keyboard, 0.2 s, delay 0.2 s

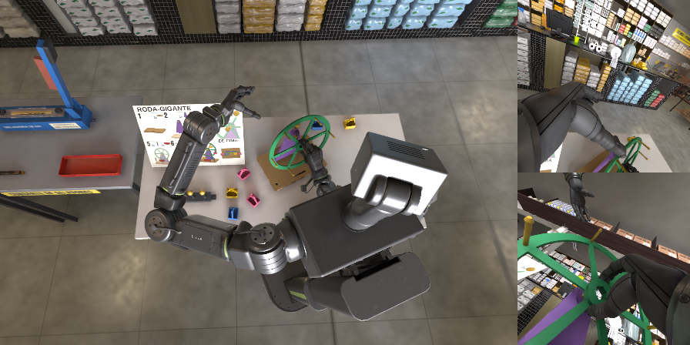R 174 996 496, -46 19 87, -7 -98 19, 42, tips 12 6 104, 19 60 106, 7 61 105, -8 36 47, -18 35 42. L -8 724 502, 87 47 17, 19 0 -98, 81, tips 13 10 103, 18 -89 104, 3 -89 105, -11 -90 102, -24 -88 86. Base. Camera 1228, 1 93 36, 100 -1 0

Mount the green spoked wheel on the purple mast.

R> a4 w8 x15
